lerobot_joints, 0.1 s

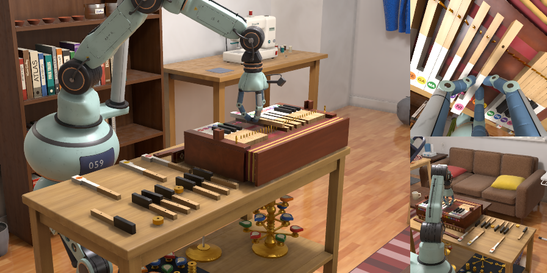R joints -31 30 79 -5 60 121, 480 299 131, 2 3 -100, 4 -100 -3, 14, tips 0 -14 148, 12 9 147, -12 9 146. Torso joints 162. Base. Camera 1543 -1056 602, -66 69 -30, 73 69 -1
{"j1.pos": -31.3, "j2.pos": 29.8, "j3.pos": 78.8, "j4.pos": -5.3, "j5.pos": 60.0, "j6.pos": 121.1, "grip.pos": 10, "thumb_x.pos": 0.0, "thumb_y.pos": -13.6, "thumb_z.pos": 147.5, "index_x.pos": 12.2, "index_y.pos": 9.4, "index_z.pos": 147.0, "middle_x.pos": -12.5, "middle_y.pos": 9.2, "middle_z.pos": 146.4, "t1.pos": 161.7, "forward.pos": 0.0, "left.pos": 0.0, "turn_left.pos": 0.0}

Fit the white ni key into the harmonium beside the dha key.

{"j1.pos": -31.2, "j2.pos": 30.1, "j3.pos": 79.2, "j4.pos": -5.4, "j5.pos": 59.3, "j6.pos": 121.1, "grip.pos": 0, "thumb_x.pos": 0.0, "thumb_y.pos": 4.2, "thumb_z.pos": 137.9, "index_x.pos": 6.7, "index_y.pos": -3.1, "index_z.pos": 141.7, "middle_x.pos": -6.7, "middle_y.pos": -3.4, "middle_z.pos": 140.7, "t1.pos": 161.7, "forward.pos": 0.0, "left.pos": 0.0, "turn_left.pos": 0.0}
